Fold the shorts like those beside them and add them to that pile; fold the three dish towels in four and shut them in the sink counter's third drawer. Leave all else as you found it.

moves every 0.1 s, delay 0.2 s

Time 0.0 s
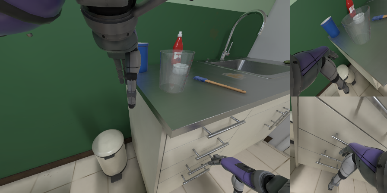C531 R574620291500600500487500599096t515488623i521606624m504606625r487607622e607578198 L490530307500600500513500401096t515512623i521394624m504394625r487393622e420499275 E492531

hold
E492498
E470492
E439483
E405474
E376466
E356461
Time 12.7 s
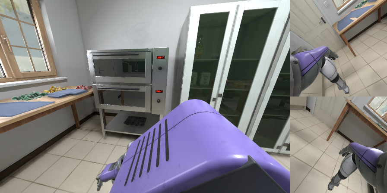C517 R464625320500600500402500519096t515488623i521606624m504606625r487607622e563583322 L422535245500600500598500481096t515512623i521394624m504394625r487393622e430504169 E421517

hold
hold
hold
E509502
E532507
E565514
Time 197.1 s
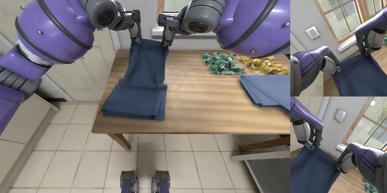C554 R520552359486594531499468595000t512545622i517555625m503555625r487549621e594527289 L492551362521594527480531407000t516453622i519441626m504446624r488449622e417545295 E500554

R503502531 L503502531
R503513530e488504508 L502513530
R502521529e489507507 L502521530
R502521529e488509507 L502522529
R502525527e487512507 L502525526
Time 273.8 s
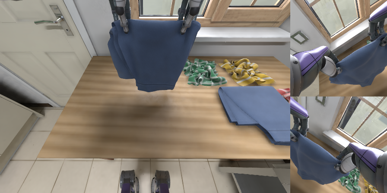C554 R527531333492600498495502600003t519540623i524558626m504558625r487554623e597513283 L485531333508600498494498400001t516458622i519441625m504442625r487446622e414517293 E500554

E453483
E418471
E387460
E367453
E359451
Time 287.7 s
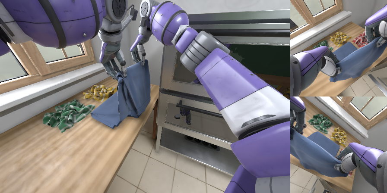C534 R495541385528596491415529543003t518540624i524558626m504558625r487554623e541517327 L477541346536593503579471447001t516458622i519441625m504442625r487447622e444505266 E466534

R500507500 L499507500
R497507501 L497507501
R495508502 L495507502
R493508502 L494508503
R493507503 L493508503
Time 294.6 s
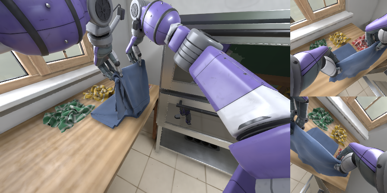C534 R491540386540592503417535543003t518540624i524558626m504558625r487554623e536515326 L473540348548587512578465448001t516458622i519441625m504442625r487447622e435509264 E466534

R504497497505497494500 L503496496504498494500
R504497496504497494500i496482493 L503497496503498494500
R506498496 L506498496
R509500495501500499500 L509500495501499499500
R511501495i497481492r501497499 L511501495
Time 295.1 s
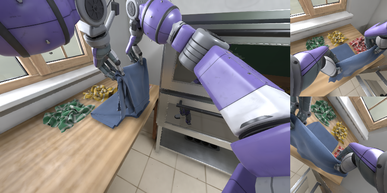C534 R493538385547588511418539542003t518540624i523558626m504558625r487554623e540515326 L475539346554582518576461449001t516458622i519440625m504442625r487447622e430508262 E466534

R511501495t501527487 L510500495
R510501495m501491496 L510500494
R510501495r500497499 L509500494
R511501495 L510501494e502495499
R510501494 L510500494e502492497
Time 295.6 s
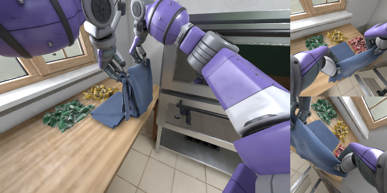C534 R499539382547588511418539542003t517540624i520558626m504557625r487554623e548517326 L481539343554582519577461449001t516458622i519440625m504442624r487447622e430507262 E466534

R510500495 L510500494
R509501495 L509501495
R506504497 L506503497
R503507499 L502506499
R501507500 L500508499
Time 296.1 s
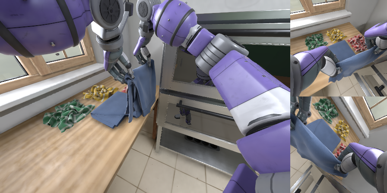C534 R503540379547588511418539542003t517540624i520558626m504557625r487553623e554518326 L485540341554582519577461449001t516458622i519440625m504442625r487447622e432505261 E466534

R500508500 L499508499
R500508500 L500507499
R501508500 L500508500
R501508500 L500508500
R501508500 L500507499
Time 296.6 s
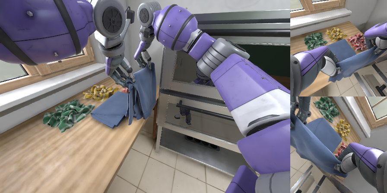C534 R504544379547588511418539542003t517540624i520558626m504557625r487553623e555521326 L486544341554582519577461449001t516458622i519440625m504442625r487447622e431507262 E466534

L500504499
hold
hold
R500500500
hold
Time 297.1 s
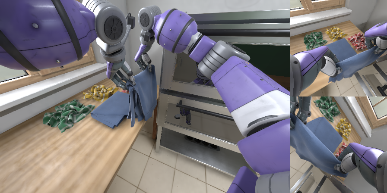C534 R504546379547588511418539542003t517540624i520558626m504557625r487553623e556522326 L486547341554582519577461449001t516458622i519440625m504442625r487447622e430508262 E466534

hold
hold
hold
hold
hold
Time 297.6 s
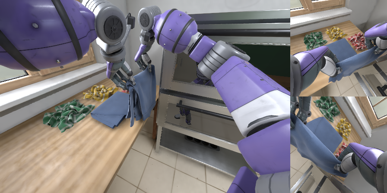C534 R504546379547588511418539542003t517540624i520558626m504557625r487553623e556522326 L486547341554582519577461449001t516458622i519440625m504442625r487447622e430508262 E466534

hold
hold
hold
hold
hold
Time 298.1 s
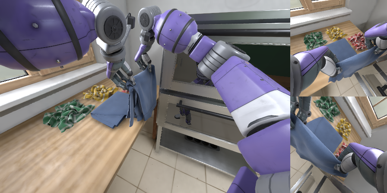C534 R504546379547588511418539542003t517540624i520558626m504557625r487553623e556522326 L486547341554582519577461449001t516458622i519440625m504442625r487447622e430508262 E466534

hold
hold
hold
hold
hold
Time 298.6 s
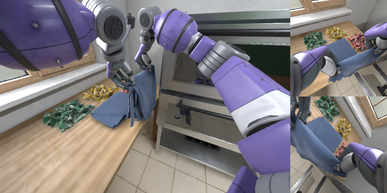C534 R504546379547588511418539542003t517540624i520558626m504557625r487553623e556522326 L486547341554582519577461449001t516458622i519440625m504442625r487447622e430508262 E466534

R497501502 L496501502
R493502504 L493502504
R490503506e491496500 L490503505
R491503506 L490502505
R492502505 L491502505
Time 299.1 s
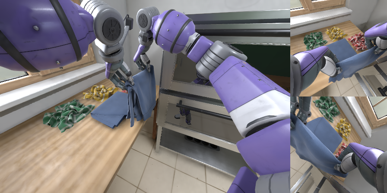C534 R501547381547588510418539542003t517540624i520558626m504557625r487553623e554521326 L483547342554582518576461449001t516458622i519440625m504442625r487447622e429509262 E466534

R492503505 L491502505
R491503506 L491502505
R491503506 L490502505500500500500
R491503505499501502500 L490503505499501502500
R491504506498501504500 L490504505499501503500
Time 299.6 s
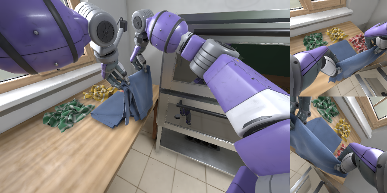C534 R497548384547588510418539542003t517540624i520558626m504557625r487553623e548521327 L479549345554582518576461449001t516458622i519440625m504442625r487447622e428511262 E466534

R491504506498501504500 L491503506499501504500
R490505506498502504500 L491504506498501505500
R490504506498502505500 L490504506498501505500
R490504506498501505500 L490504505499501504500
R491504506498501505500 L490503505499501504500
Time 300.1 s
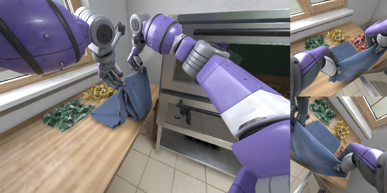C534 R491551387540591505416534543003t517540624i520558626m504557625r487553623e542521327 L473551348548587514578465448001t516458622i519440625m504442625r487447622e431512264 E466534

R490504506498502504500 L490504505499501504500
R491504505 L491504505499501503500
R491503504500500501500 L491504505
R491503505 L490503504
R490503505 L490503504
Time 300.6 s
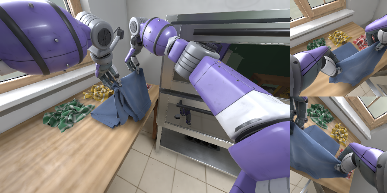C534 R486553389535594502415531543003t517540624i520558626m504557625r487553623e536522327 L468553351543589512579469447001t516458622i519440625m504442625r487447622e432513265 E466534

R490504505 L490504505
R491504504m500491496 L491504504
R495502503 L495502502
R498500501
R500499500i500480492
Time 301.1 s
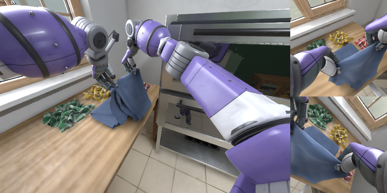C534 R482555392535594502415531543003t517540624i520559626m504557626r487553623e529522326 L463555353543589512579469447001t516458622i519440625m504442625r487447622e431515265 E466534

hold
hold
hold
hold
hold
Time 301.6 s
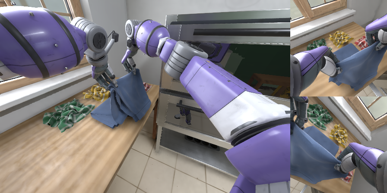C534 R482555392535594502415531543003t517540624i521558626m504557626r487553623e528522326 L464555353543589512579469447001t516458622i519440625m504442625r487447622e431515265 E466534

hold
hold
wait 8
R501500498 L501499498 B502500500
R503500497 L503499497 B504500501
R504500496 L503500496 B506500501
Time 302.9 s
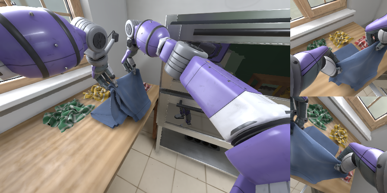C534 R482555392535594502415531543003t517540624i521558626m504557626r487553623e529522326 L464555353543589512579469447001t516458622i519440625m504442625r487447622e431515265 E466534

R505500495 L504500495 B507500501
R506500493 L506500493 B509500501
R508500491 L507499492 B510500501
R509500490499501500500 L508499491 B512500502
R510500490 L509500489500501500500 B513500502
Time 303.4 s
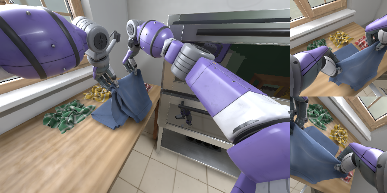C534 R484555389535594502415530543003t517540624i521558626m504557626r487553623e537524328 L466555350543589512579469447001t516458622i519440625m504442625r487447622e429514264 E466534

R509500489 L509500489e496493496 B514501502
R510500488 L510499488e497492496 B515501501
R512499487 L510499487e497495497 B516500502
R512500487 L510501487 B516500502
R512500487500501500500 L512500487 B517500502
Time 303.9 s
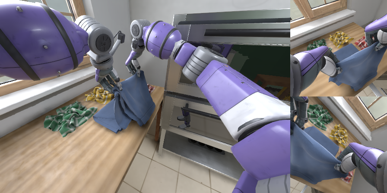C534 R490555383535594502416531544003t517540624i521558626m504557626r487553623e547526329 L471555344543589512579469446001t516458622i519440625m504442625r487447622e427512263 E466534

R511500487e520500498 L511499487 B517500502
R511499487e518500497 L511499487500501500500 B516500502
R511499488e516500497 L511500488 B516500502
R511500487e516501497 L510500487 B515500502
R511499488 L509499488 B515500502
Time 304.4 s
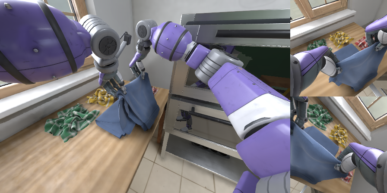C534 R496556376535594502416531545003t517540624i521558626m504557626r487553623e558527327 L477556337543589512578469446001t516458622i519440625m504442625r487447622e426511261 E466534

R510500489 L509500489 B514501502
R509500490499501500500 L509500490 B513501502
R507500491 L507499492 B511500501
R507499492 L507499492499501500500 B510500501
R506499494 L506499493 B508500501
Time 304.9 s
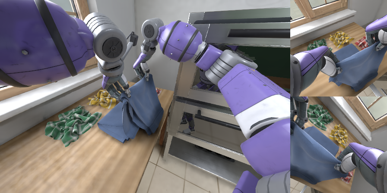C534 R501556370535594501416531545003t517540624i521558626m504557626r487553623e565528325 L482556331543589512578469446001t516458622i519440625m504442625r487447622e426510261 E466534

R504500495 L504500495 B506500501
R503500496 L502500496 B504500501
hold
R501499499 L501499499
hold
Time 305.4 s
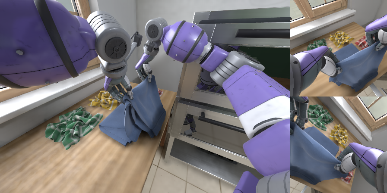C534 R503556367535594501416531545003t517540624i521558626m504557626r487553623e568528324 L484556329543589511578469445001t516458622i519440625m504442625r487447622e426510260 E466534

hold
hold
hold
hold
hold
hold
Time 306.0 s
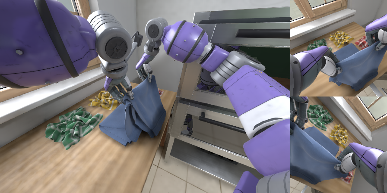C534 R503555367535594501416531545003t517540624i521558626m504557626r487553623e568528324 L484556329543589511578469445001t516458622i519440625m504442625r487447622e426509260 E466534

hold
hold
R495503502 L495503502
R491505505 L491505505
R488507507 L488506506
R489506507 L488506506
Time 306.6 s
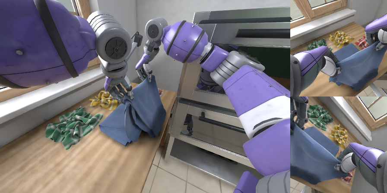C534 R501557368535594500416531545003t517540624i521558626m504557626r487553623e566528325 L482557330543590511578469445001t516458622i519440625m504442625r487447622e425510260 E466534

R489506506 L489507506
R489506506 L489506506
R488507506 L488506506
R489507506 L488507506
R489508506 L489509506
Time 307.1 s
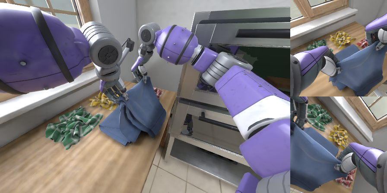C534 R496560371535594500416531545003t517540624i521558626m504557626r487553623e560529326 L477560333543589511578469445001t516458622i519440625m504442625r487447622e422513260 E466534

R489509506 L489510506
R489510505 L489510505
R490511505 L489510505
R490511505 L489510505
R490511505 L490511505
